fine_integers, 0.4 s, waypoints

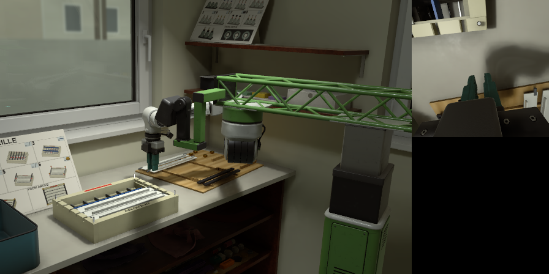R 781 -63 101, 0 0 -100, 99 -12 0, 16. Base. Camera -322 1280 678, 51 -82 -25, -84 -54 3
78087,-6251,10052,-23450,-20873,-35,1610,0,0,0

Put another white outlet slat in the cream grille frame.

81913,-20890,8778,-23283,-21059,5,1610,-1,-2,-4
